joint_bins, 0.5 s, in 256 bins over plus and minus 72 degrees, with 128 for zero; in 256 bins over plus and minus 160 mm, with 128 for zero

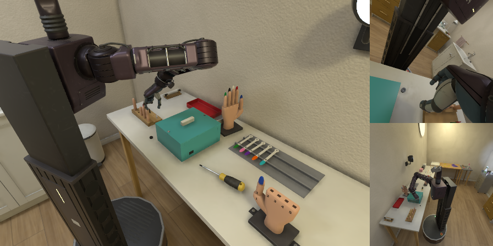R joints 94 56 -120 122 -62 53 99, 309 -129 154, 0 0 -100, -61 79 0, 26, tips 12 12 105, 12 66 105, 5 36 62, -8 34 55, -18 32 50. Torso joints 731. Base. Camera -392 -681 644, 73 40 -56, 46 -89 -4

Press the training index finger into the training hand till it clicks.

117 84 139 89 138 151 97 83 128 128 128 128 128 128 128 128 128 128 128 128 128 128 128 128 128 128 128
